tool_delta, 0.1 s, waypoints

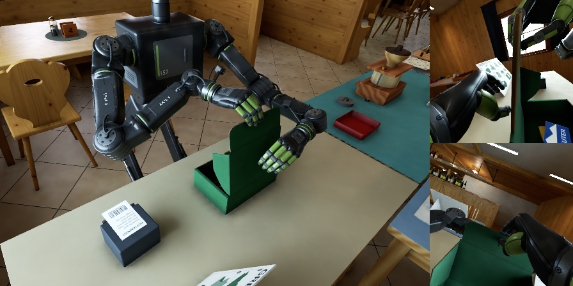R 150 443 692, 68 69 -25, 50 -69 -53, 0, tips 17 48 120, 18 59 125, 4 57 123, -13 55 121, -28 59 109. L 183 552 627, -65 72 -26, 31 56 77, 41, tips 15 -19 124, 21 -74 126, 4 -75 125, -13 -76 122, -27 -78 109. Base. Camera 1517, 4 62 79, 100 -6 0

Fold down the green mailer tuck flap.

R497475507478499488500t503524486i502478490m501493497r501497499l501499500 L504503501499499501500t500500500i500500500m500500500r500501500l500500500 B500500500
